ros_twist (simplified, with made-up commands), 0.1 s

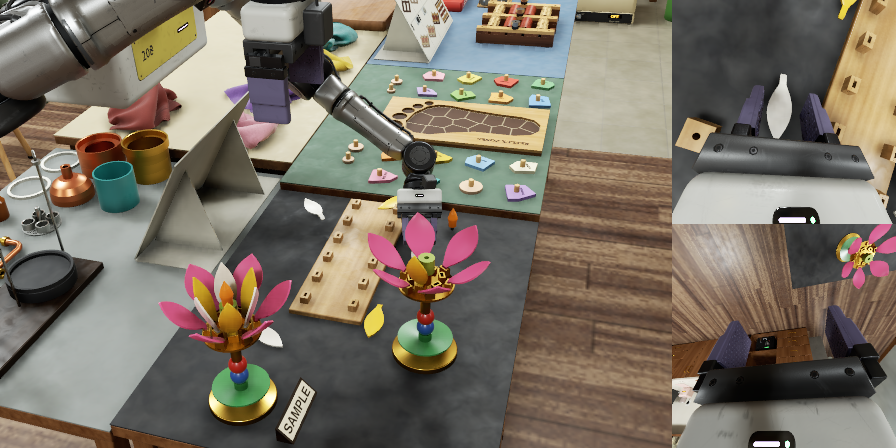R 469 -389 650, 0 0 -100, 0 100 0, 94. L 483 222 49, 18 -73 -66, -97 -24 0, 47. Base. Camera 761 -1086 975, -28 78 -55, 95 31 -5

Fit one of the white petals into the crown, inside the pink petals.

right_twist: {linear: {x: 0.000, y: 0.000, z: 0.000}, angular: {x: 0.00, y: 0.00, z: 0.00}}
right_gripper: {position: 0.094}
left_twist: {linear: {x: 0.012, y: -0.007, z: -0.073}, angular: {x: 0.00, y: 0.00, z: 0.00}}
left_gripper: {position: 0.047}
cmd_vel: {linear: {x: 0.000, y: 0.000}, angular: {z: 0.00}}
